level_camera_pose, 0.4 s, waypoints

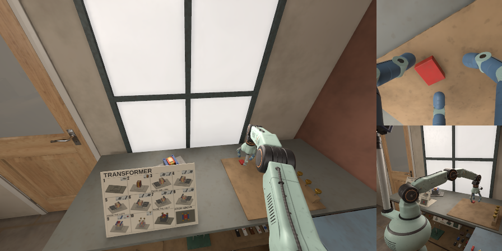R 410 693 636, 1 100 -1, 62 -1 -79, 69, tips 0 -43 147, 37 21 146, -37 21 146. Base. Camera 734, 0 53 84, 100 0 0
R603673409501600499562499421069t500500500i500500500m500500500 B500500500

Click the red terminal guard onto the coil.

R603677409501600500562499421069i500501500
